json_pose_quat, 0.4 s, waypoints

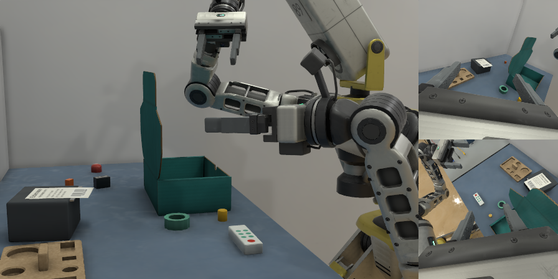R 356 -46 331, 30 64 -71, 91 -42 0, 61. L 417 282 236, 69 -72 -7, -73 -69 -4, 110. Base. Camera 639 995 329, -25 -96 -16, -97 25 0
{"right": {"position": [0.356, -0.046, 0.331], "rotation": [0.207, -0.778, -0.498, -0.323], "gripper": 0.061}, "left": {"position": [0.417, 0.282, 0.236], "rotation": [0.256, 0.667, -0.302, 0.632], "gripper": 0.110}, "base": [0.000, 0.000, 0.000]}

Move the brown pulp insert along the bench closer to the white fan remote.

{"right": {"position": [0.355, -0.046, 0.332], "rotation": [0.206, -0.779, -0.497, -0.324]}, "left": {"position": [0.416, 0.281, 0.237], "rotation": [0.255, 0.666, -0.302, 0.632]}, "base": [0.039, 0.002, 0.077]}
